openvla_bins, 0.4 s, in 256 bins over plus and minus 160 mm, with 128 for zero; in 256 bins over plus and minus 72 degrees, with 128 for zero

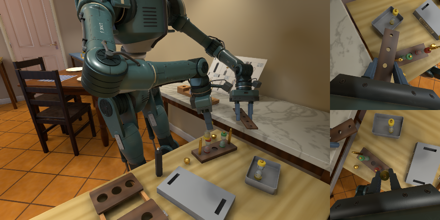R 161 51 644, 30 88 36, -21 43 -88, 22. L 342 35 771, -2 100 -6, -100 -1 5, 40. Base. Camera 483, -1 -91 -41

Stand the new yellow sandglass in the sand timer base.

164 121 174 122 106 111 37 128 128 128 128 128 128 69 128 128 128
